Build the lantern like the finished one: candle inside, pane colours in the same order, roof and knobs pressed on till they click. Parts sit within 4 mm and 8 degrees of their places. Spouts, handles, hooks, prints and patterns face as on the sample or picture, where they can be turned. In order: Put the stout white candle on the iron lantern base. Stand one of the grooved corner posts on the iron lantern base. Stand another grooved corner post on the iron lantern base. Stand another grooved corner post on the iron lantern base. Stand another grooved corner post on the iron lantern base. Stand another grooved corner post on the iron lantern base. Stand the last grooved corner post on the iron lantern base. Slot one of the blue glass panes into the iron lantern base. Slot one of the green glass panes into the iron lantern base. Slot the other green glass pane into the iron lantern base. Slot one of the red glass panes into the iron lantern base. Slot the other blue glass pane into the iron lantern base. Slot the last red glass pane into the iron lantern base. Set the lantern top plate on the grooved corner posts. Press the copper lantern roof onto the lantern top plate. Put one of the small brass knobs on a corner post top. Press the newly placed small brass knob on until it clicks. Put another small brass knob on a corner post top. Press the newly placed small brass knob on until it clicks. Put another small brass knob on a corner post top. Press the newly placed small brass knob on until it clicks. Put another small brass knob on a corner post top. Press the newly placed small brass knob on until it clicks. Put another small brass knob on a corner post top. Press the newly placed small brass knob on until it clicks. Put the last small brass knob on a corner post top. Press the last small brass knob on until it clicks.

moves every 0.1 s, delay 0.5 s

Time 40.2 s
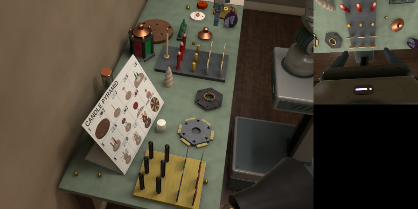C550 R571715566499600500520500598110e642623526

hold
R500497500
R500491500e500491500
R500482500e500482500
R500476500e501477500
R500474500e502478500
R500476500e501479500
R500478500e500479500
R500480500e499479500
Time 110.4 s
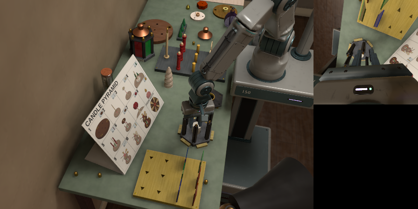C550 R538748432500600500401500483025e587620455

R490508473500515500500
R489515471500516500500
R490521475500513501500
R494529485500508501500
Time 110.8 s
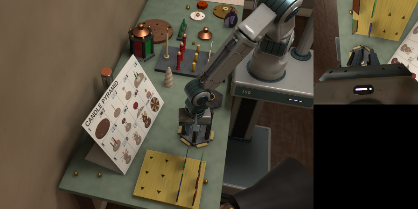C550 R534748423500600500400500500025e588624448

R497535494
R499534499499501500500
R500525500
R500513501
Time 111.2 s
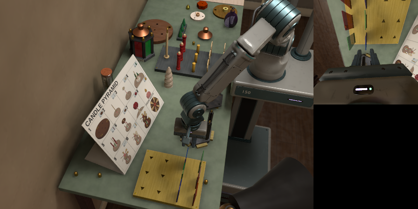C550 R530753412500600500402500519025e587631440

R501505500
hold
hold
hold
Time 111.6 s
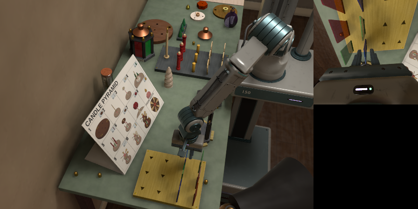C550 R529766410500600500403500524025e582640434

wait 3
R499500501
R499500501500500500475
hold
hold
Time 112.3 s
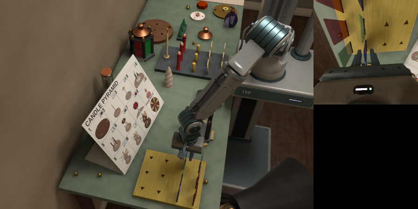C550 R529769410500600500403500524025e580642433

hold
R500498500e503500498
R500487500
R501473501
R501457503500501500500
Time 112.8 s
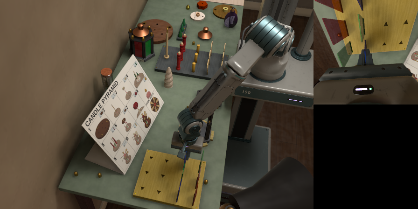C550 R529769410500600500403500524002e580642433

R501448506500503500500
R502445512500507500500
R504448519501511500500
R505455527501515500500
R506463532500518499500e520476523
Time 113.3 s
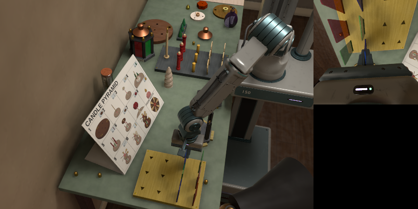C550 R529763410500600500403500524002e583639434

R507474534500519499500
R507482534500519500500
R506490530501517500500
R505494526501515500500
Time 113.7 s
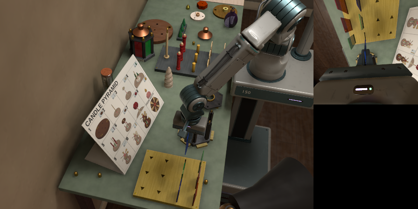C550 R530742415499600500406500533002e591626443

R504497518501511500500
R503498513500508500500
R503499516500509500500
R504499522500512500500
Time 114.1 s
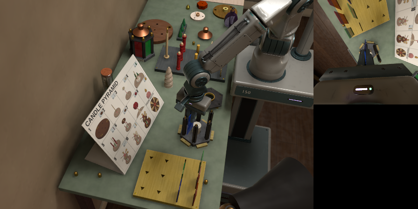C550 R533730428500600500417500556002e598617453

R505499529500515500500
R506499533500518500500
R507500535500519500500
R507501534500519500500
